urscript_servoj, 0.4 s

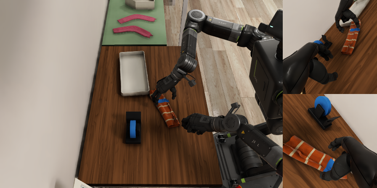R joints 107 28 -98 106 60 -68 70, 537 -24 60, 0 0 -100, 96 28 0, 75, tips 15 2 124, 24 92 125, 7 92 125, -10 40 66, -22 39 60. L joints 131 74 -122 138 58 -40 49, 440 186 102, 22 -15 -96, -83 50 -27, 43, tips 15 -18 124, 24 -75 125, 6 -76 125, -10 -40 66, -22 -39 59. Torso joints 180. Base. Camera 683 863 1078, -2 -68 -74, -100 5 -1
servoj([1.8637, 0.4844, -1.7045, 1.8485, 1.0555, -1.1941, 1.2219]) # right
rq_move(55) # right
set_thumb([0.015, 0.002, 0.124]) # right
set_index([0.024, 0.092, 0.125]) # right
set_middle([0.007, 0.092, 0.125]) # right
set_ring([-0.010, 0.040, 0.066]) # right
set_little([-0.022, 0.039, 0.060]) # right
servoj([2.2852, 1.2898, -2.1207, 2.4009, 1.0173, -0.7045, 0.8594]) # left
rq_move(140) # left
set_thumb([0.015, -0.018, 0.124]) # left
set_index([0.024, -0.075, 0.125]) # left
set_middle([0.006, -0.076, 0.125]) # left
set_ring([-0.010, -0.040, 0.066]) # left
set_little([-0.022, -0.039, 0.059]) # left
set_torso([0.180])
set_base([0.000, 0.000, 0.0000])

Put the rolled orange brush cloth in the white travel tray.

servoj([1.8485, 0.4727, -1.7102, 1.8421, 1.0347, -1.1886, 1.2338]) # right
set_thumb([0.015, 0.002, 0.125]) # right
set_index([0.023, 0.091, 0.126]) # right
set_middle([0.006, 0.093, 0.125]) # right
set_little([-0.021, 0.039, 0.060]) # right
servoj([2.2851, 1.2900, -2.1209, 2.4004, 1.0179, -0.7038, 0.8586]) # left
set_thumb([0.016, -0.018, 0.124]) # left
set_middle([0.006, -0.075, 0.125]) # left
set_ring([-0.009, -0.040, 0.066]) # left
set_little([-0.021, -0.040, 0.058]) # left
set_base([0.000, 0.000, 0.0001])
